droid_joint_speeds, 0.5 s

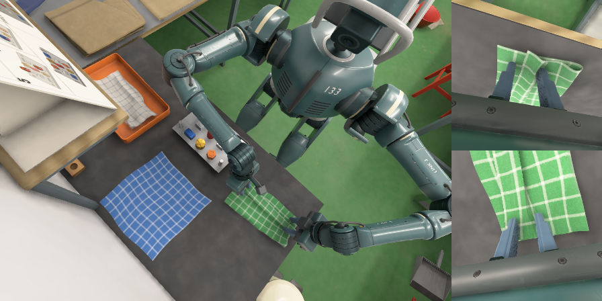R joints 92 20 -99 100 -87 61 -8, 424 45 17, 2 34 -94, 100 -5 1, 25. L joints 106 64 -116 109 -71 63 -55, 425 242 18, 0 -34 -94, 100 -4 1, 33. Torso joints 254. Base. Camera 672 -6 800, -37 -10 -92, -60 78 16

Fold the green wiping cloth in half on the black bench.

[0.01, 0.01, -0.01, 0.05, -0.03, -0.01, 0.04, 0.68, 0.00, 0.05, 0.00, 0.06, -0.02, 0.00, 0.03, 0.59, 0.000, 0.000, 0.000, 0.000]
